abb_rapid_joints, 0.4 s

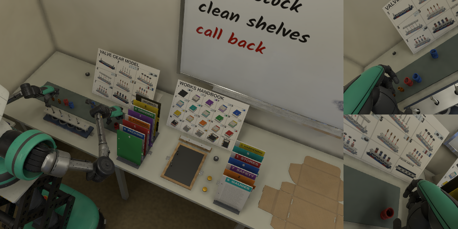R joints 36 41 -47 100 19 -73 59, 539 -202 99, 1 1 -100, 97 -23 1, 31, tips 16 15 108, 16 79 108, 7 43 74, -10 40 66, -21 39 59. L joints 17 36 -31 124 13 -83 48, 454 154 148, 3 -4 -100, -100 -9 -2, 38, tips 16 -8 120, 16 -78 111, 6 -43 74, -10 -40 66, -21 -38 60. Torso joints 298. Base. Camera -273 -937 1576, 54 25 -80, 46 -89 3
T_ROB_R: MoveAbsJ [35.9,40.7,-47.0,100.3,18.8,-72.8,59.0], vmax, fine, tool0;
T_ROB_R: g_MoveTo 31.4;
T_ROB_R: Set_thumb [15.7,14.8,107.8];
T_ROB_R: Set_index [15.7,79.2,107.9];
T_ROB_R: Set_middle [6.6,43.3,74.1];
T_ROB_R: Set_ring [-9.6,40.5,65.7];
T_ROB_R: Set_little [-21.2,39.0,59.4];
T_ROB_L: MoveAbsJ [16.8,35.6,-30.6,123.7,12.7,-83.5,47.7], vmax, fine, tool0;
T_ROB_L: g_MoveTo 38.2;
T_ROB_L: Set_thumb [15.5,-7.7,120.3];
T_ROB_L: Set_index [16.0,-78.5,110.6];
T_ROB_L: Set_middle [6.4,-43.4,74.3];
T_ROB_L: Set_ring [-9.8,-40.2,66.3];
T_ROB_L: Set_little [-21.0,-38.5,60.1];
Set_torso [297.5];
Set_base [0.0,0.0,0.0];

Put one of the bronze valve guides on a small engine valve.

T_ROB_R: Set_thumb [15.5,14.8,107.9];
T_ROB_R: Set_index [15.2,79.2,107.9];
T_ROB_R: Set_middle [6.6,43.3,74.2];
T_ROB_R: Set_ring [-9.6,40.5,65.8];
T_ROB_R: Set_little [-21.0,39.0,59.4];
T_ROB_L: MoveAbsJ [13.0,40.8,-21.7,120.0,19.1,-76.5,45.8], vmax, fine, tool0;
T_ROB_L: g_MoveTo 24.7;
T_ROB_L: Set_thumb [14.8,-14.9,109.1];
T_ROB_L: Set_index [16.4,-72.0,106.7];
T_ROB_L: Set_middle [5.7,-43.1,74.2];
T_ROB_L: Set_ring [-9.9,-40.4,65.7];
T_ROB_L: Set_little [-21.0,-39.5,59.1];
Set_base [0.1,0.2,0.0];
